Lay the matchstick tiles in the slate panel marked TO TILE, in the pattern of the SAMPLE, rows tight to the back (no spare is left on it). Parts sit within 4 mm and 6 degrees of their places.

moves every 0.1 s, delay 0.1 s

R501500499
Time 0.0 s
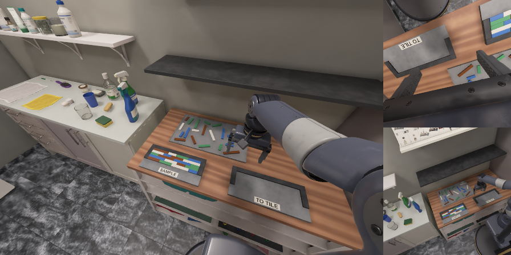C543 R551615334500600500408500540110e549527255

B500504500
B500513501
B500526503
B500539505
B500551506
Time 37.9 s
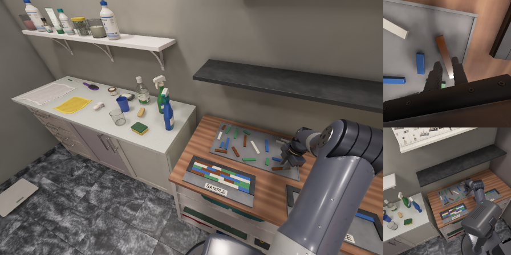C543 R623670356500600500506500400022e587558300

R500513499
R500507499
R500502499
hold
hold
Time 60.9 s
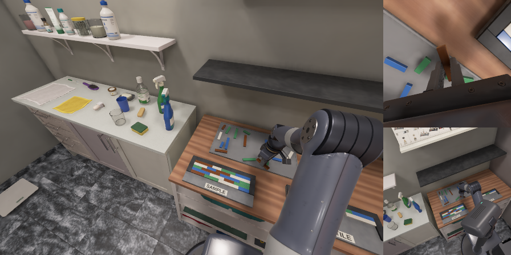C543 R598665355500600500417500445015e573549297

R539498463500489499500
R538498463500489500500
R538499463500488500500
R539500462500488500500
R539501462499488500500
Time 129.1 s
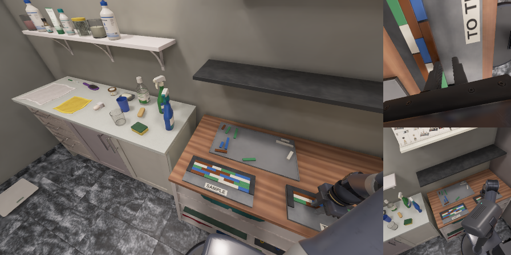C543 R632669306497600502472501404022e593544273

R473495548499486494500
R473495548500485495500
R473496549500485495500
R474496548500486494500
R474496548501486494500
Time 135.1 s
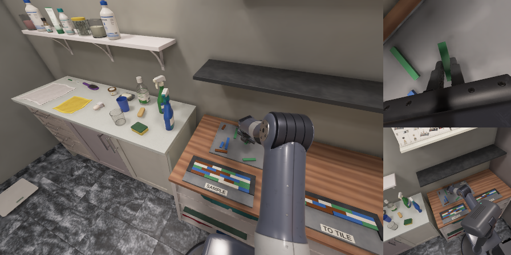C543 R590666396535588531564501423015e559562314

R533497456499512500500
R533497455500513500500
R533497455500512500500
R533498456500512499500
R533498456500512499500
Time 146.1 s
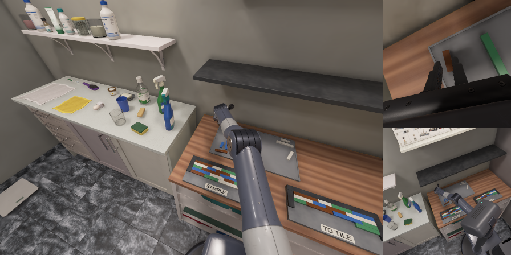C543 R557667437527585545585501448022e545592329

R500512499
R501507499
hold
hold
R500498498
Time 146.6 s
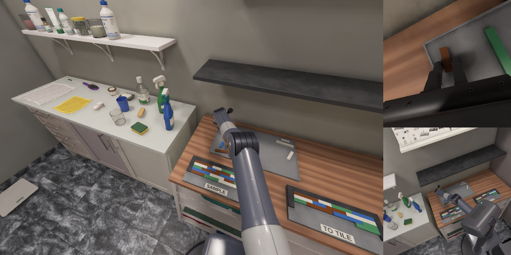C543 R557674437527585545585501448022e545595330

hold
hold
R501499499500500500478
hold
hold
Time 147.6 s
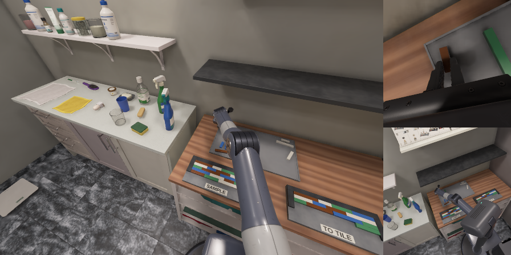C543 R557671436527585545585501448015e545595330

R523490467500509500500
R530493457500511500500
R531494454499512500500
R532495453499513500500
R532496453500513500500
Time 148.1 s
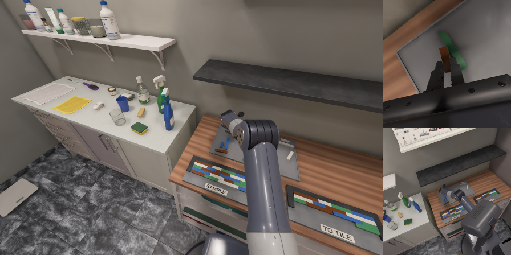C543 R570667417535585540574501433015e549575322

R532496453500513500500
R533496452499513500500
R533497452499513500500
R532497453500513500500
R533497453500513500500
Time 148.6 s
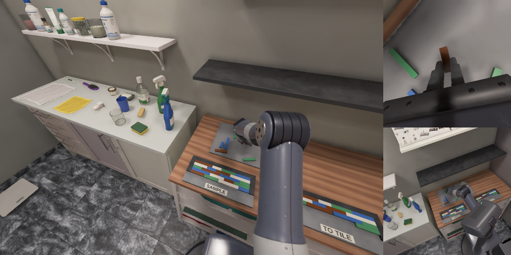C543 R588665392543585530556501417015e555560313

R533497453499513500500
R532498453499513499500
R532498453500513499500
R532499453500513500500
R532499453500512500500
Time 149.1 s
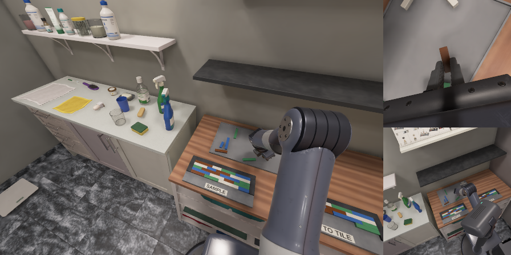C543 R605665367549585519535501406015e563551303

R532499452500512500500
R532499453500513500500
R532500454499513500500
R533500453499513500500
R532500453500513500500
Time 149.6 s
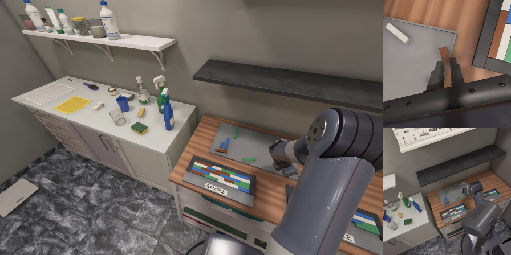C543 R623665342552585507512501401015e571546294

R532501453500513499500
R532501452500513499500
R532501453500513500500
R532501454500513500500
R532502454499512500500
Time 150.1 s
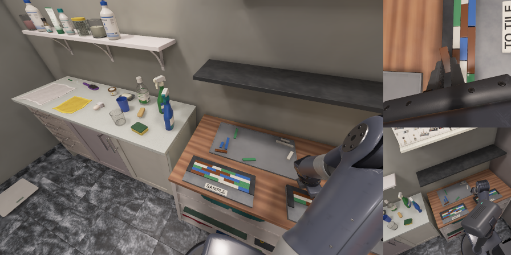C543 R641666317552585494487501401015e581544286

R532503453499512500500
R531503454500513500500
R529503457500512499500
R524503464499510499500
R514502479500506500500
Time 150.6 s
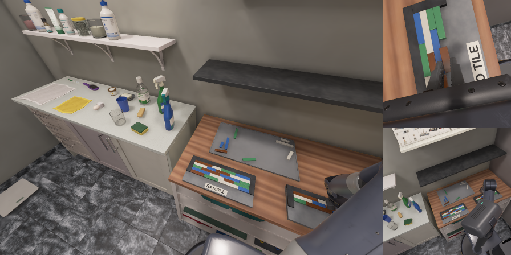C543 R657668293550585483465501406015e592546277

R505500493500502500500
hold
hold
hold
R499500500
R498500501
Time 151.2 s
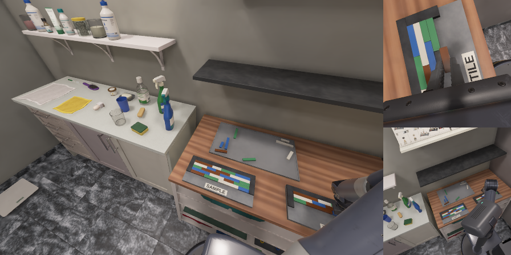C543 R660668290549585481462501407015e595546275

hold
hold
hold
R500505500
R500509500
R501510500
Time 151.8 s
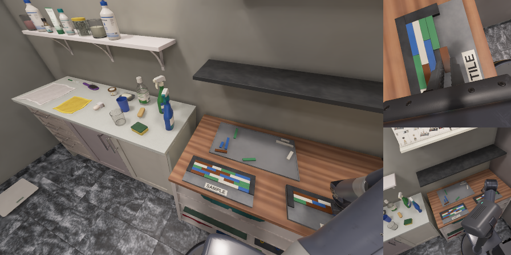C543 R660670290549585480462501408015e595547276

R501507500
R502504499
R503501499
hold
R501500499
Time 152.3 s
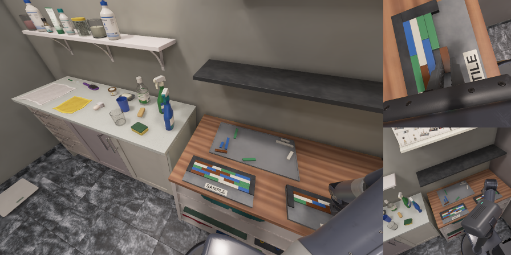C543 R661672290549585481462501407015e598549277

hold
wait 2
R500500499500500500510
R500500499500500500507
hold
hold
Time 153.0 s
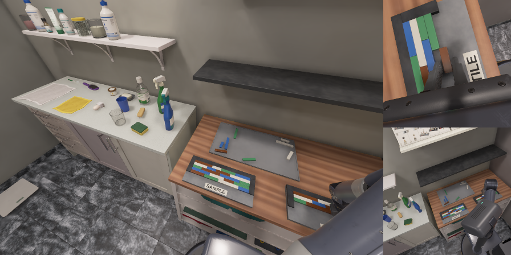C543 R661672290549585481462501407022e598549277

R499497500
R499491500
R499490491
R500494474
R500501471
R500507485
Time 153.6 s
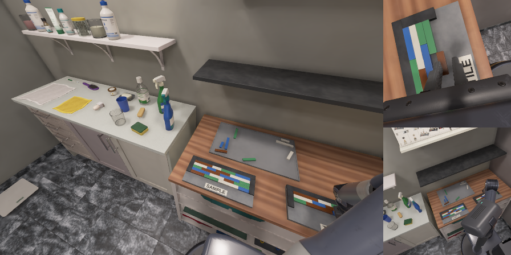C543 R661669285549585481462501407022e596546273

R502508500
R506505510
R506501512
R504499508
R500496500
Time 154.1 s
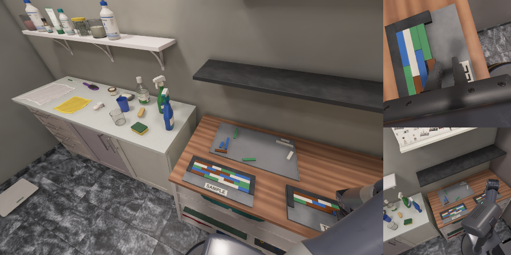C543 R662672285549585480462501407022e599549274

R496492491
R495491489
R497494494
hold
hold
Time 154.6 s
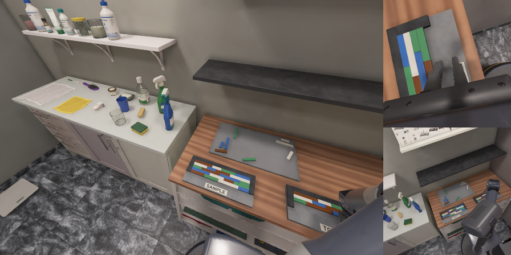C543 R661669282549585481462501407022e597546272

R498496517502511503500
R495493536504522506500
R492494548505527507500
R491495550506529508500
R491495552507530508500
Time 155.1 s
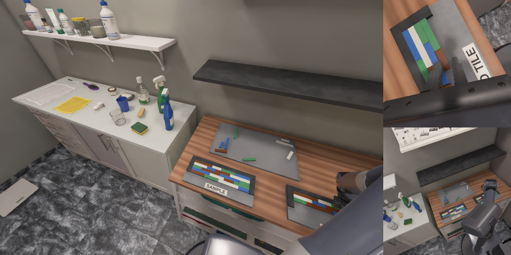C543 R660667295537589473439501421022e596549278

R491496550508529506500
R491497550508529505500
R492498549509530505500
R492498549510530503500
R492498549510530502500
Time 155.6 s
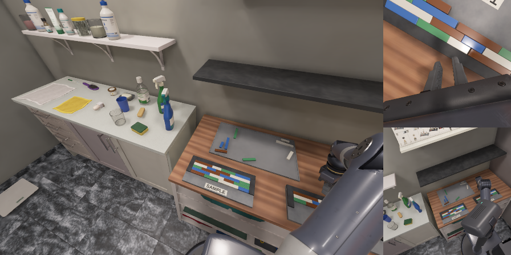C543 R655665323510596473406500466022e599560291

R492499549510529501500
R492501550510530500500
R491501550510530499500
R491501550510529498500
R492502549510529497500
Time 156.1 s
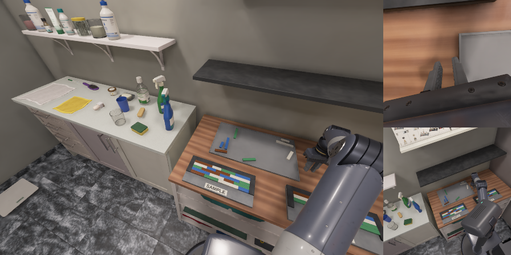C543 R650665351498599489402500522022e601570300

R492503549509530496500
R493504545508528495500
R493505540507524495500
R496503524505514497500
R499500507502505499500
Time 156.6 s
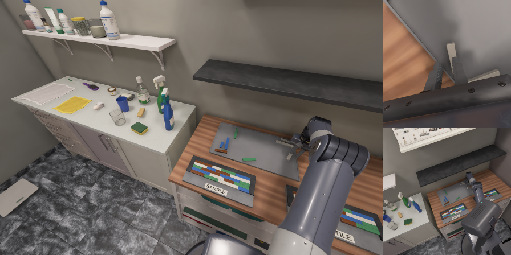C543 R646667375503600504425500567022e597579309

hold
hold
hold
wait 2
R500499498
hold
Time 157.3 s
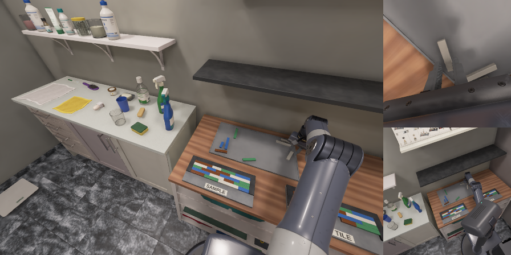C543 R646667377504600506428499570022e597580309

hold
hold
R499508499
R499515499
R499517499
R500514499
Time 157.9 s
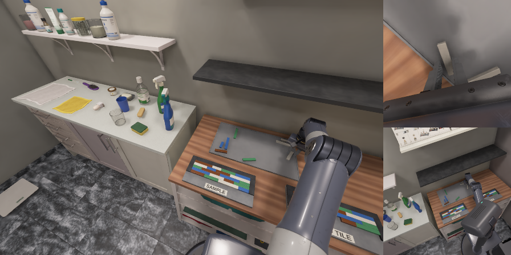C543 R646672377504600506428499570022e597581310

R500507500
R500501500
hold
hold
R499499499500500500478
hold
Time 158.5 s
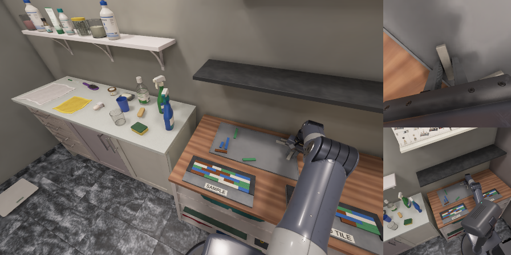C543 R646675377504600506428499570022e598583310

R500499499
hold
R500495499
R500487499
R500483491500495499500
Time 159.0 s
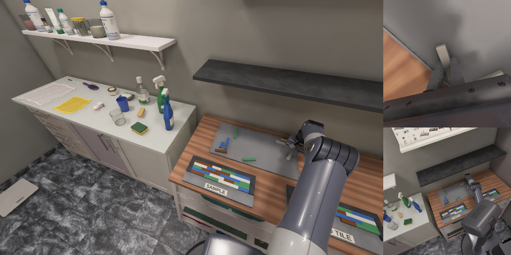C543 R646674377504600506428499570015e598583310

R500484476500484499500
R500487463500476500500
R500489457500472501500
R500492457499471501500
R500494456499470500500
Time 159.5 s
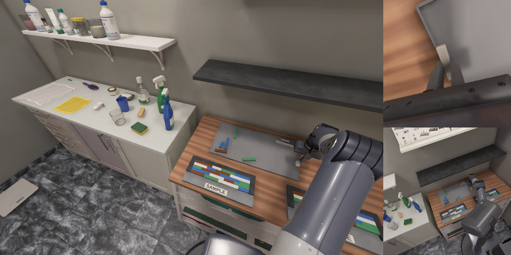C543 R646667361503600507408499539015e597569301

R500495455500470500500
R500495455500470500500
R500496455499469500500
R500498455499469500500
R500499455500470500500
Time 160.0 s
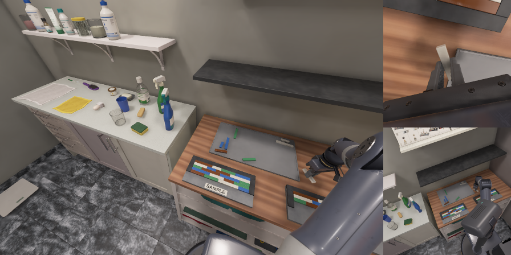C543 R646665338499600507401500484015e598556289

R500500456500470500500
R500501455499469500500
R500502456499470500500
R500503456500470500500
R500505457500470500500
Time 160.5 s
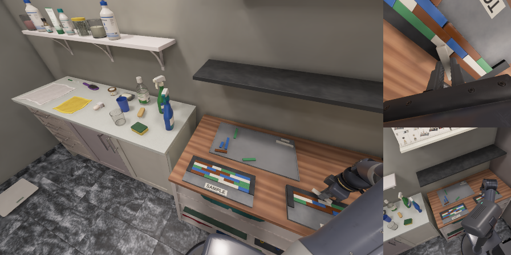C543 R647666314495600505425500434015e598550277

R500507458500471500500
R500508461500473500500
R500506471500480500500
R499502486499490500500
hold
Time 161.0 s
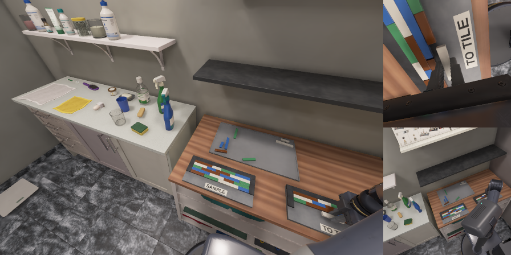C543 R647669295493600503461501408015e601548268

hold
R500500500
R500500500
hold
R499500501
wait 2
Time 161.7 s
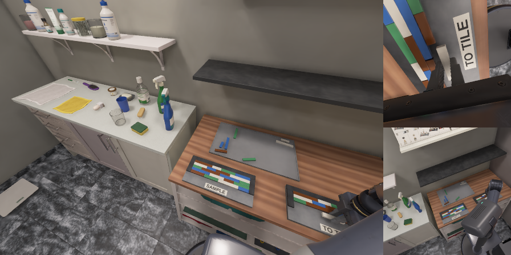C543 R647669295493600502462500407015e601548268

hold
R500504500501500500500
R501509500
R501510500
R501507500
R502504499
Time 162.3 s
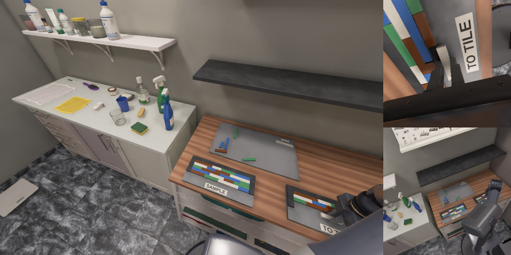C543 R647672296493600503462501407015e603549269

R503501499
hold
hold
hold
R500500499500500500510
